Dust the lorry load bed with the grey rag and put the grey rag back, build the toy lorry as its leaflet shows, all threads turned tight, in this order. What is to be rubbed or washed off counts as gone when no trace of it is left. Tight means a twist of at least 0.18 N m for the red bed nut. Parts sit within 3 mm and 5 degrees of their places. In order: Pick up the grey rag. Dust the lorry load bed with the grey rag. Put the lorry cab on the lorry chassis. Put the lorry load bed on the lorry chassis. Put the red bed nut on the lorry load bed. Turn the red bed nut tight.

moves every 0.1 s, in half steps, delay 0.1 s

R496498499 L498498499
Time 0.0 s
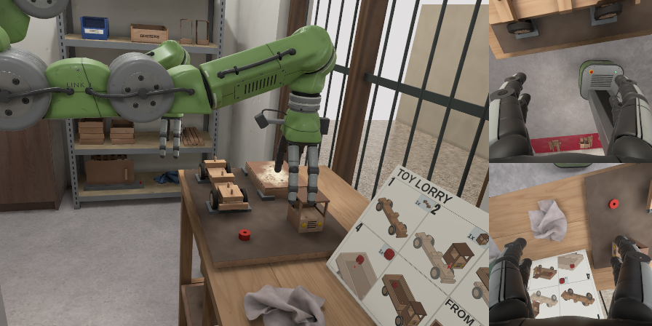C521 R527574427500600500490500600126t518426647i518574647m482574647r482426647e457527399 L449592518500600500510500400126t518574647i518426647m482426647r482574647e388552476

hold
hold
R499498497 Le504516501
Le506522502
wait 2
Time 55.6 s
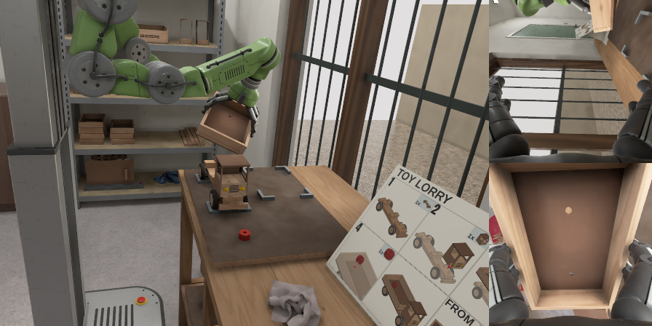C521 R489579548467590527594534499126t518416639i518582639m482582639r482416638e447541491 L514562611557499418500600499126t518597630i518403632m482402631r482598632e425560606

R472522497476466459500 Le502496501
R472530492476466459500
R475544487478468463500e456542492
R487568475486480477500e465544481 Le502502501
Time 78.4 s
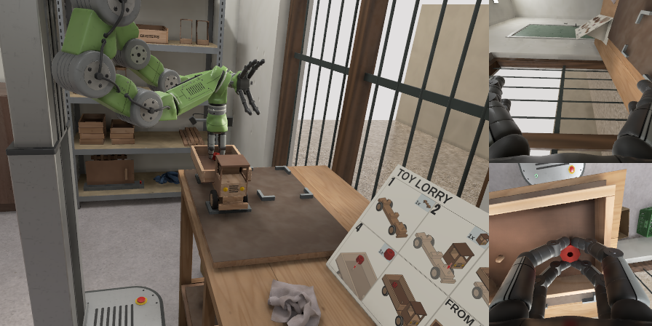C521 R481611556503600505495495600001t520492644i518509645m482506646r482495645e432558491 L514561611557499418500600499126t518597630i518403632m482402631r482598632e426561606

R499498494499618502500
R498498496498618499500
R496498495498618499500
R496498495500618500500e504484509
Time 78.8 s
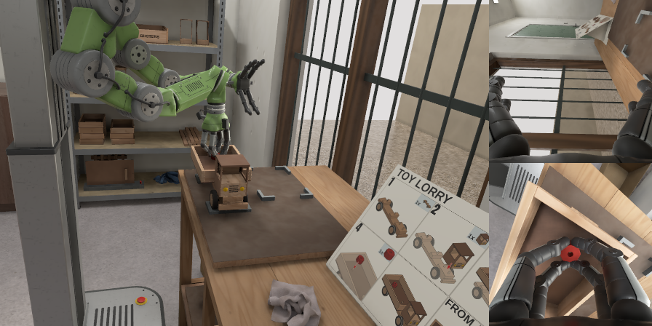C521 R481611555506600500573496569001t520492644i518509645m482503645r482495645e432555492 L514561611557500418500600499126t518597630i518403632m482402631r482598632e426561606

R496498495500618500500
R498498496498618499500
R497498498498618499500
R497498498500618500500
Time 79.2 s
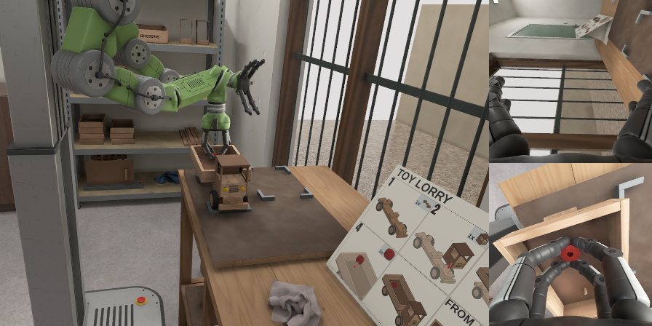C521 R480611555503600495598496479001t520492644i518509645m482503645r482495645e433549495 L514561611557500418500600499126t518597630i518403632m482402631r482598632e426561606

R497498498500618500500e510482511
R496498500500614500500 Le502504501
R496498500497596501500
R497498498499574502500
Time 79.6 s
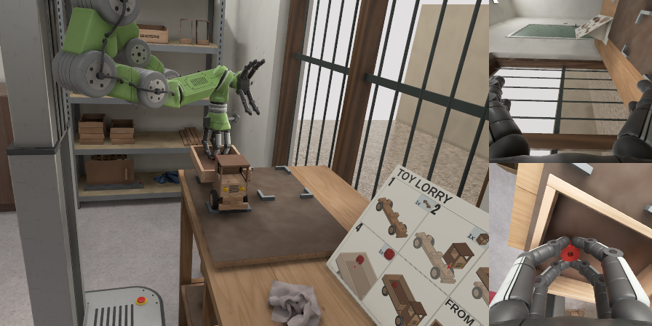C521 R480611555499600494559496419001t520492644i518509645m482503645r482495645e434547496 L514562611557500418500600499126t518597630i518403632m482402631r482598632e426561606

R498498499500542500500
Rt499507497i500486494m500487493r500515492
R498496499500502500500t499505498i500489495m500490495r500512494
hold
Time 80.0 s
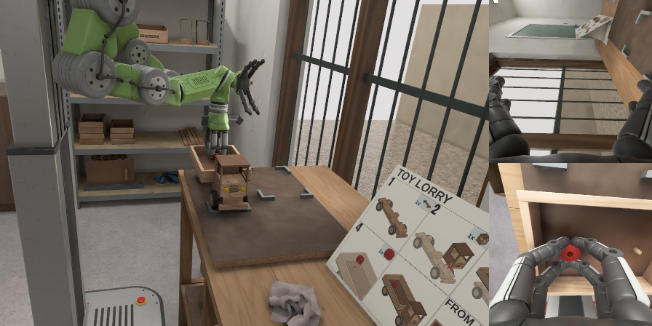C521 R480611555498600494536495407001t520492645i518509645m482503645r482495646e435545497 L514561611557500418500600499126t518597630i518403632m482402631r482598632e426561606

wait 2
R498492499t499502499i500493497m500495497r500507496
R498484499500496500500t499496501i500501500m500505500r500496500
R498476499500488500500t499492502i500506501m500512501r500489501
R498474499502462501500t499491502i500507501m500513501r500488501
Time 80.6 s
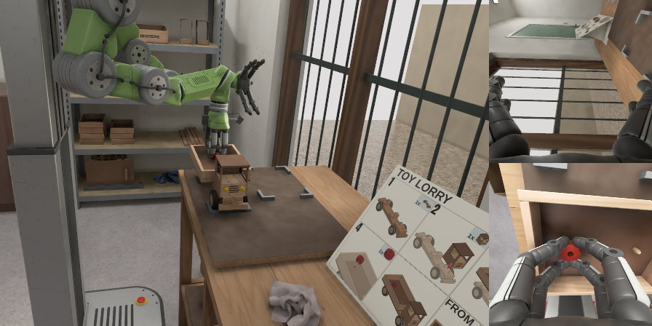C521 R480610555498600494537495407003t520492645i518510646m482504645r482495645e435544497 L514561611557500418500600499126t518597630i518403632m482402631r482598632e426561606

R498478496502432501500t499493502i500505501m500512501r500489501
R499490494500408500500t499497501m500506501r500495501
R500498496500396500500t499500500i500501500m500501500r500499500
R500500496500390500500m500499500
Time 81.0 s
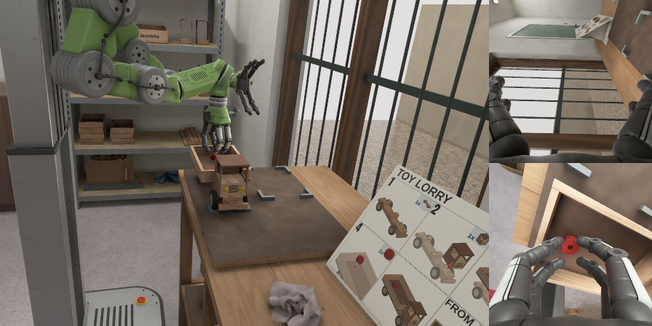C521 R480606555500600494573496432018t519482647i518517647m482518646r482482647e434545496 L514561611557499418500600499126t518597630i518403632m482402631r482598632e426561606

R500500496500388500500i500499500e494528491 Le502496501
R500500496500388500500r500501500
R499500497500388500500
R499500497500388500500
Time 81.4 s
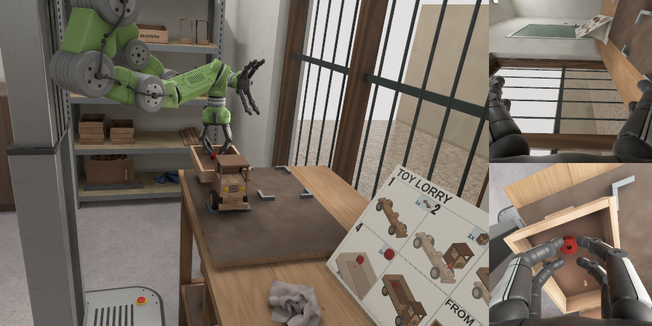C521 R480606555504600496600496506017t518483647i518517647m482517646r482483647e433550494 L514561611557500418500600499126t518597630i518403632m482402631r482598632e426561606

R499498497502388501500
R501498498502388501500
R501500498501388498500
R501500498501388498500
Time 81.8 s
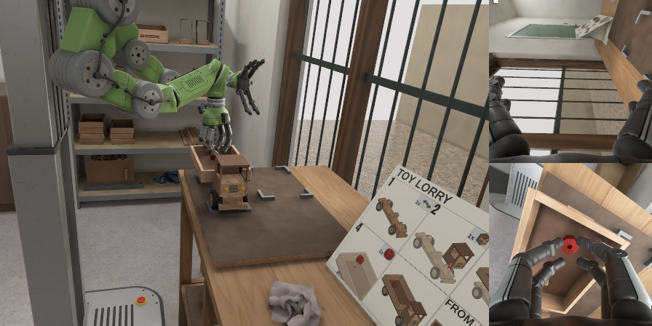C521 R480606555505600501563496577017t518483647i518516647m482517646r482483647e432554492 L514561611557500418500600499126t518597630i518403632m482402631r482598632e426561606

R500498500500388500500
R500498500500388500500
R500500500500388500500
R498498499502388501500
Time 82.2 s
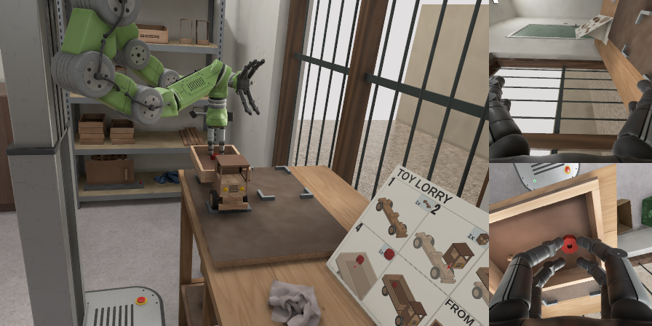C521 R481606555503600505487495599017t518483647i518516647m482517646r482483647e432557492 L514561611557500418500600499126t518597630i518403632m482402631r482598632e426561606

R498498499502388501500
R497498501500388500500
R497500501500388500500
R496498500503388499500
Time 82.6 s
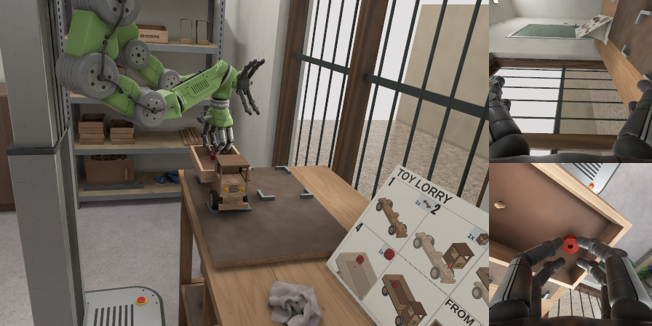C521 R481606556497600506419494558017t518483647i518516647m482517646r482483647e434559493 L514561611557500418500600499126t518597630i518403632m482402631r482598632e426561606

R497500498503392499500
R498506496500406500500
R499512497500424500500
R498518499500454500500
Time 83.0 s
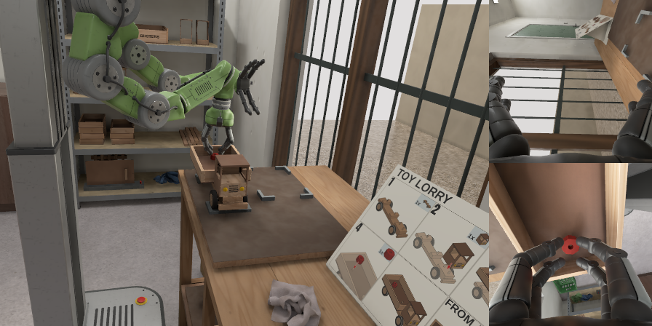C521 R480607556494600503401494485017t518483647i518516647m482517646r482483647e436560496 L514561611557500418500600499126t518597630i518403632m482402631r482598632e426561606

R497520498501482498500t501503500i500497500m500498500r500503500
R497514498501498498500t501505500i500494500m500495500r500505500
R498508496500506500500t500505500i500499500r500505500
R498502499500510500500t500500499m500495500r500505500
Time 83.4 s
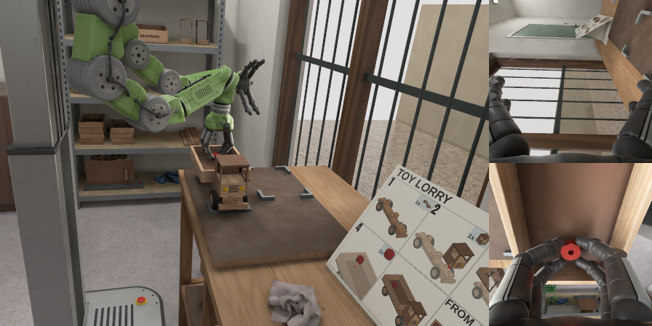C521 R480610556493600502407494465014t519485647i518515647m482515646r482485647e436562496 L514561611557500418500600499126t518597630i518403632m482402631r482598632e426561606

R498500499500516500500t500499499i500501499m500495500r500505500
R498500499500534500500m500495500r500505500
R500498500500556500500m500495500r500505500
R501498498500582500500t500499500m500495500r500505500
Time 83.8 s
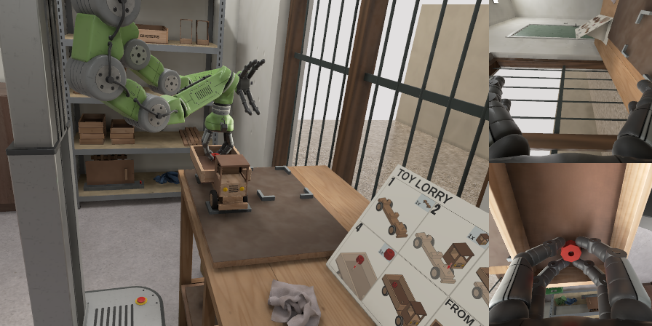C521 R480611556493600502403494478015t519485646i518516647m482510647r482491647e436562495 L514561611557500418500600499126t518597630i518403632m482402631r482598632e426561606

R500498496500600500500t500502499i500495498m500497498r500504498
R500500496500610500500t500508497i500488495m500490494r500510494
R500500496500612500500t500513495i500481492m500483490r500517490
R499498497500614500500t500513495i500481492m500482491r500518490
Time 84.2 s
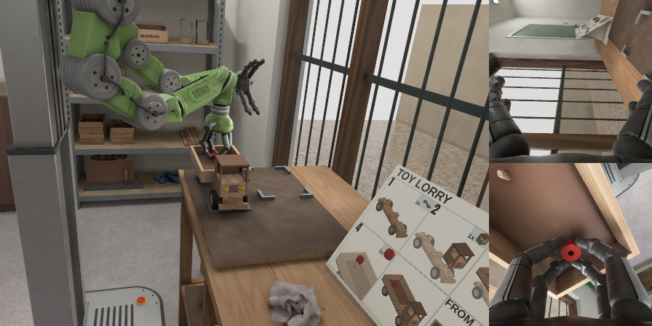C521 R480611556496600506411494545012t519486646i518514646m482507646r482494646e434560493 L514561611557500418500600499126t518597630i518403632m482402631r482598632e426561606

R499498497498614499500
R499498497498612499500t499509496i500484493
R500498496500612500500m500485492r500517491
R499498494500612500500
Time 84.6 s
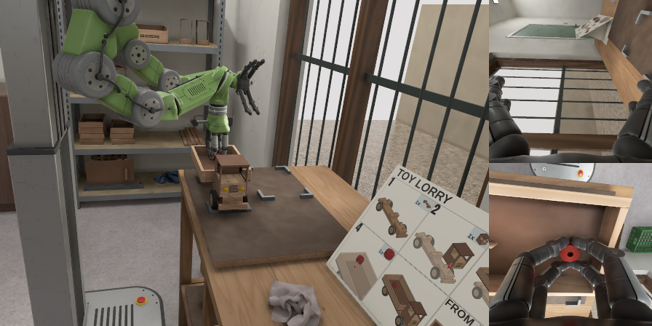C521 R481611556502600505472495596003t520491644i518510645m482503644r482496645e432558492 L514561611557499418500600499126t518597630i518403632m482402631r482598632e426561606

R499498494500612500500
R498498496500614500500
R498498496498614499500
R496498495498612499500
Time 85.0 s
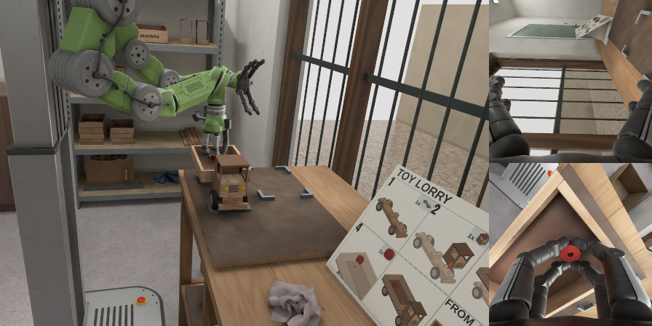C521 R481611555505600502552495585003t520491644i518510645m482503644r482497645e432554492 L514561611557499418500600499126t518597630i518403632m482402631r482598632e426561606

R496498495500612500500
R496498495500614500500
R496498495498614499500
R497498498498612499500
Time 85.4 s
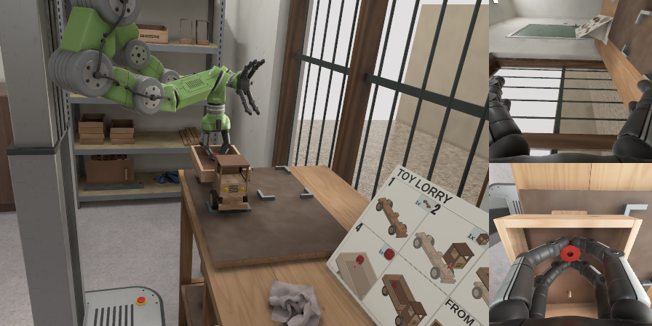C521 R480611555505600497598496520003t520491644i518510645m482503644r482496645e432550494 L514561611557500418500600499126t518597630i518403632m482402631r482598632e426561606

R497498498500612500500
R497498498500614500500
R498498499500610500500
R497498501499594502500
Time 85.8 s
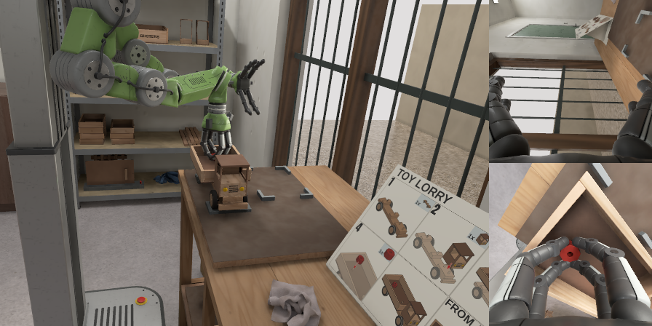C521 R480612555501600494581496441003t520491644i518510645m482503644r482496645e434545496 L514561611557500418500600499126t518597630i518403632m482402631r482598632e426561606

R497496501499572502500
R498496499500542500500
hold
Rt499505498i500490496m500491496r500512495
